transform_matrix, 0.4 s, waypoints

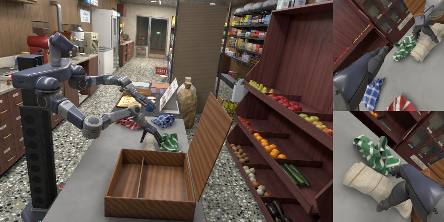R 632 -72 61, 0 0 -100, 100 3 0, 96, tips 15 -9 124, 21 102 125, 4 104 125, -13 104 122, -28 102 103. L 545 172 181, 17 -6 -98, -92 34 -18, 30, tips 55 -104 74, 27 -144 97, 4 -153 102, -18 -144 98, -40 -123 85. Base. Camera 665 -1398 745, 4 94 -33, 100 -1 8
right matrix: -0.029 1.000 -0.004 0.632 1.000 0.029 -0.001 -0.072 -0.001 -0.004 -1.000 0.061; gripper: 0.096; thumb: 0.015 -0.009 0.124; index: 0.021 0.102 0.125; middle: 0.004 0.104 0.125; ring: -0.013 0.104 0.122; little: -0.028 0.102 0.103
left matrix: -0.342 -0.925 0.166 0.545 -0.940 0.337 -0.060 0.172 -0.001 -0.177 -0.984 0.181; gripper: 0.030; thumb: 0.055 -0.104 0.074; index: 0.027 -0.144 0.097; middle: 0.004 -0.153 0.102; ring: -0.018 -0.144 0.098; little: -0.040 -0.123 0.085
base: 0.000 0.000 0.000

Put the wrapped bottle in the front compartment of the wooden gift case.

right matrix: -0.027 1.000 -0.002 0.632 1.000 0.027 0.000 -0.072 0.000 -0.002 -1.000 0.034; index: 0.021 0.103 0.126; little: -0.028 0.102 0.104
left matrix: -0.342 -0.925 0.166 0.545 -0.940 0.337 -0.060 0.172 0.000 -0.177 -0.984 0.181; thumb: 0.056 -0.104 0.075; middle: 0.005 -0.153 0.102; ring: -0.017 -0.144 0.098
